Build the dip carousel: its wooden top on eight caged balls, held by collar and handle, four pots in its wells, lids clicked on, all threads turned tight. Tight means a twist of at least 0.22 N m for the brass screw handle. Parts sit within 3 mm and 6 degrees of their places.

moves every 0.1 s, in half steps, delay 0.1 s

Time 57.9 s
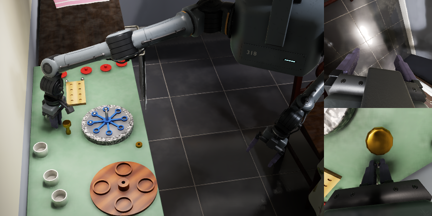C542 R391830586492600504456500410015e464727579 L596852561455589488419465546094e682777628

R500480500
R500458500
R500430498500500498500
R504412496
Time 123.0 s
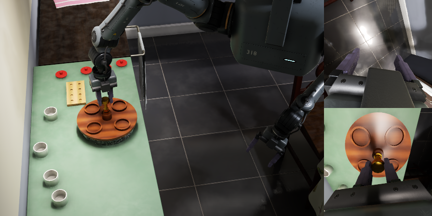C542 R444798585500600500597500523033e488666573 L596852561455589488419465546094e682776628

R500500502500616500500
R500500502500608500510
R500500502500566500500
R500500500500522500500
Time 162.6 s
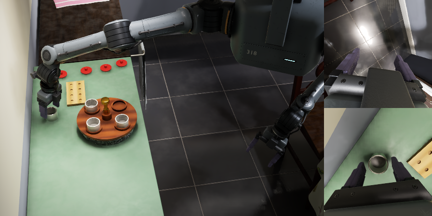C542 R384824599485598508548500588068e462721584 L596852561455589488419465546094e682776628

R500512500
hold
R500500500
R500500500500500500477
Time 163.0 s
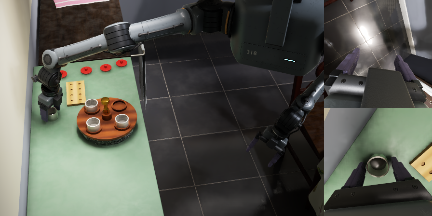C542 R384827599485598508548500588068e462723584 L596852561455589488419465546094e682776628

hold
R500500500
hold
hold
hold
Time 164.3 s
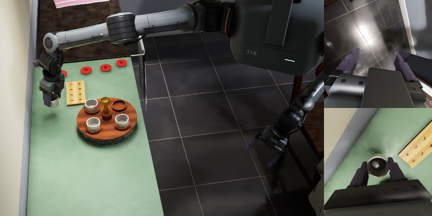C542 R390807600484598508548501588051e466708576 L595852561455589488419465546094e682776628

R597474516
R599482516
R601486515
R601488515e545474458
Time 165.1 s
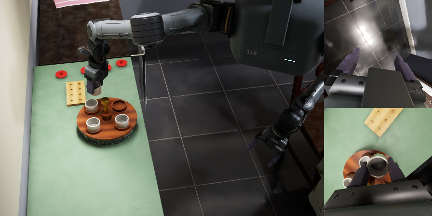C542 R434798606484598508548500588051e487694553 L596852561455589488419465546094e682776628

R595494480
R573524474
R551554477
R528558487
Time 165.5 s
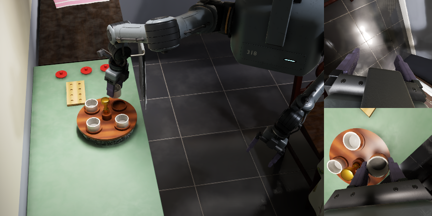C542 R453803602485598508548500588051e499695543 L596852561455589488418465546094e682777628

R508548497
R500526500
hold
R500500500
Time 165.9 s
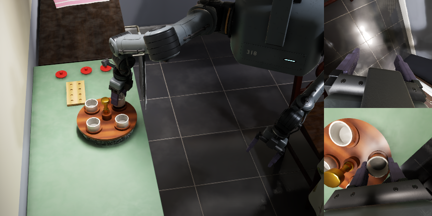C542 R455809601485598508548500588051e498700543 L596852561455589488419465546094e682776628

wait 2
R500504500
R500510498
R500514498
R500514500
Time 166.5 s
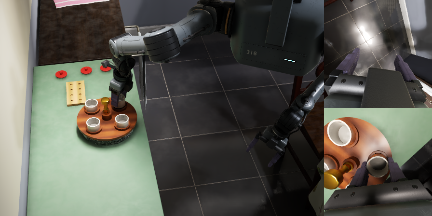C542 R455811601485598508548500588051e498701543 L596852561455589488419465546094e682776628

R500514500
R500512500500500500510
R500508500
hold
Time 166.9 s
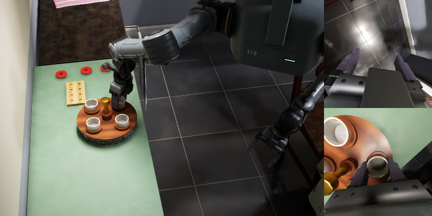C542 R455814601485598509548500588051e497704543 L596852561455589488419465546094e682776628

hold
hold
hold
R500496500
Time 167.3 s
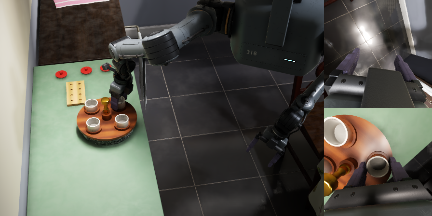C542 R455814601485598508548500588061e497704543 L596852561455589488419465546094e682776628

R500478500
R498456500500500500473
R487436509
R475430526e492448521
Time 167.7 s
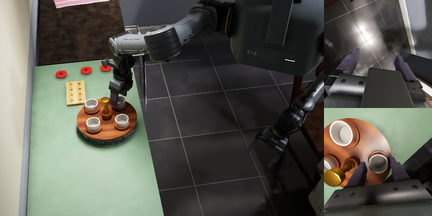C542 R454805602485598509548500588061e499697543 L596852561455589488419465546094e682776628

R451454545502500502500e462468538
R431488563e435500547
R424510570502500502500
R426520571
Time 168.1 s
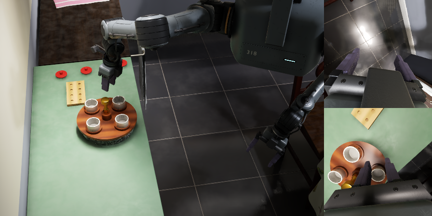C542 R442800612484598509548500588034e491694550 L596852561455588488419465546094e682777628

R426524569502500504500
R426526571
R426526569
R424524568502500504500
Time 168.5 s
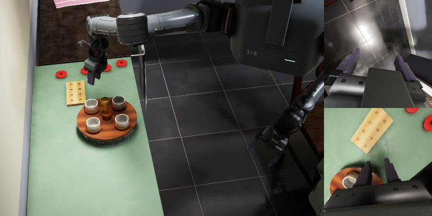C542 R426805628483598510548499588034e475701564 L596851561455589488419465546094e682777628

R424524568
R426526569502500504500
R426524569
R424524568502500504500
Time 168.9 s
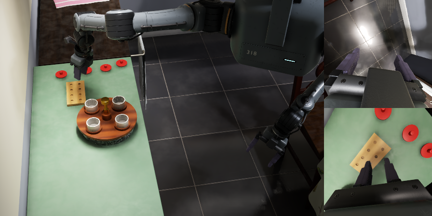C542 R409811643480597511548500588034e464708581 L596852561455589488419465546094e682777628

R424524568
R427526567502500504500
R429526567
R431524561
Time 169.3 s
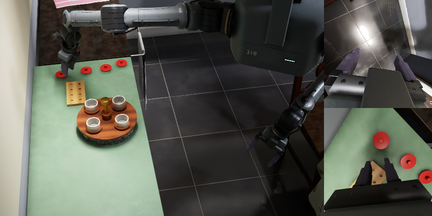C542 R392816659479597512548499588034e457715602 L596852561455589488419465546094e682777628

R444518550
R460512536
R476506516500500504500
hold
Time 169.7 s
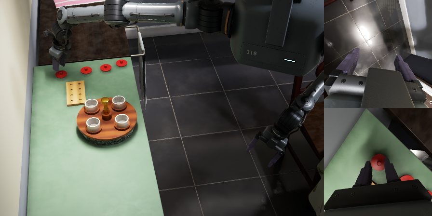C542 R381820669478597512548500588034e457722624 L596852561455589488419465546094e682777628

hold
hold
R502516502
R504530502
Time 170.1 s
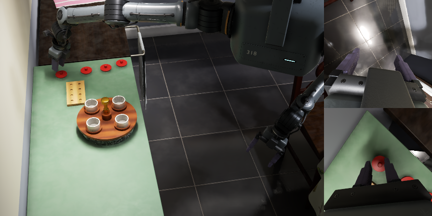C542 R381820669477597512548500588034e457722625 L595852561455589488419465546094e682777628

R504534502
R502532500
R500518500
hold
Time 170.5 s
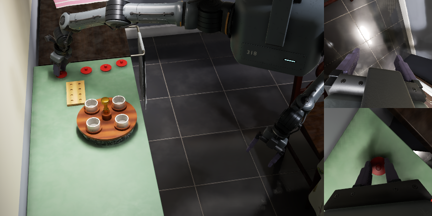C542 R382828669477597512548500588034e458726628 L596852561455589488419465546094e682777628

hold
R500500500500500500466
hold
hold
hold
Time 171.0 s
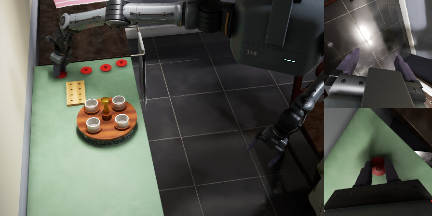C542 R381828669477597512548500588023e458726628 L596852561455589488419465546094e682777628

hold
hold
R500498498
R507486489
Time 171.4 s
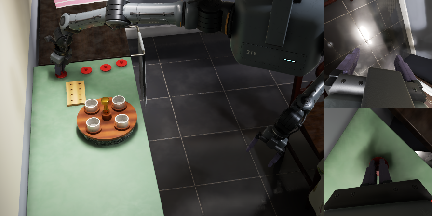C542 R381828669477597512548500588012e458726628 L596852561455589488419465546094e682777628

R515474473
R528466447
R542462428500500498500
R549462417
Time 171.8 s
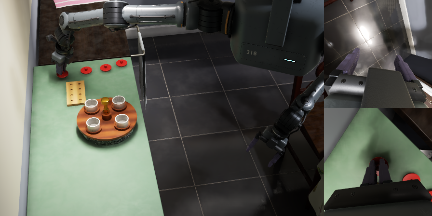C542 R386821661477596512548501588012e457718609 L595852561455589488419465546094e682777628

R553466415
R555468413
R555470413
R556472411
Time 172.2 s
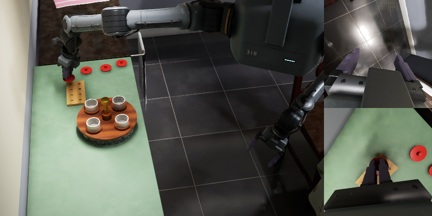C542 R398813642477596512548500588012e462709585 L596852561455589488419465546094e682777628

R554472411
R554470411
R556470411
R556472411
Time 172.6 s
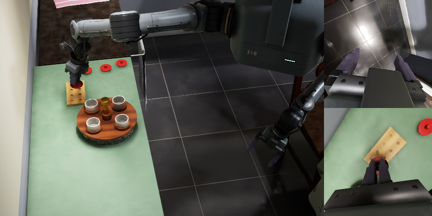C542 R409807625477597512548500587012e470703570 L596852561455589488419465546094e682777628

R553472413
R553476413
R551484419
R534506445
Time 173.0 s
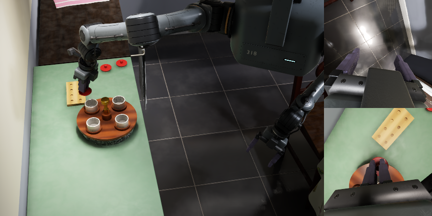C542 R421800605477597512548500588012e485695554 L596852561455589488419465546094e682777628

R517526472
R507522491
hold
R500502500
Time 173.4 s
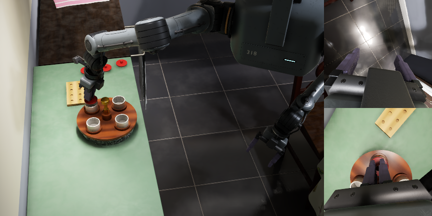C542 R426803597478597513548500587012e491696549 L596852561455589488419465546094e682777628

hold
hold
hold
R498506500
R498512500
